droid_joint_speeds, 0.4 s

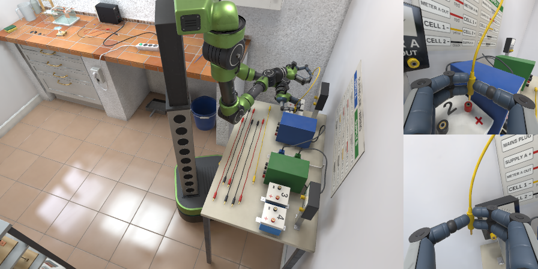R joints -43 6 90 -97 -29 -166, 620 34 294, 91 -42 -2, -41 -88 -23, 3, tips 0 -10 128, 12 11 130, -12 10 130. L joints -9 13 60 85 -102 -18, 518 -81 160, 32 -95 -2, -95 -32 -1, 5, tips 0 12 127, 12 -11 129, -12 -11 129. Torso joints 776. Base. Camera -62 -1065 1180, 4 65 -76, 99 -10 -4

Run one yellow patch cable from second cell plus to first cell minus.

[0.02, 0.01, -0.01, 0.05, 0.03, -0.05, 1.00, 0.000, 0.000, 0.000, 0.000, 0.000, 0.000, 0.000, 0.000, 0.000, -0.01, 0.03, -0.09, -0.01, 0.01, -0.06, 1.00, 0.000, 0.000, 0.000, 0.000, 0.000, 0.000, 0.000, 0.000, 0.000, 0.000, 0.000, 0.000, 0.000]
